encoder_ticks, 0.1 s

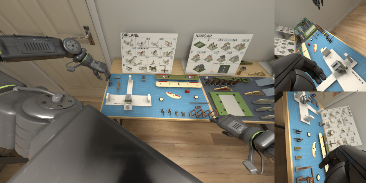R joints 81 80 -100 141 52 -41 1, 395 -198 989, 34 -14 -93, 40 92 1, 30, tips 13 10 105, 13 69 105, 5 37 62, -9 34 55, -18 33 51. L joints 46 111 -68 119 133 -47 -73, 323 396 1005, 0 -1 -100, -49 87 -1, 20, tips 13 -23 105, 20 -55 105, 6 -56 106, -8 -34 54, -18 -33 50. Torso joints 773. Base. Head 32 56. Camera 111 38 1431, 47 30 -83, 54 -84 0
2971,2961,913,3654,2641,1578,2055,30,13,10,105,13,69,105,5,37,62,-9,34,55,-18,33,51,2576,3307,1270,3399,3564,1509,1215,20,13,-23,105,20,-55,105,6,-56,106,-8,-34,54,-18,-33,50,773,0,0,2048,2417,2688

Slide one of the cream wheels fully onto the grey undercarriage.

2890,2758,893,3621,2312,1501,2281,30,13,9,105,13,68,106,5,37,62,-9,34,55,-18,33,50,2615,3366,1273,3338,3628,1400,1147,20,13,-23,105,19,-56,105,6,-56,106,-8,-34,54,-17,-33,50,771,0,0,2048,2417,2688
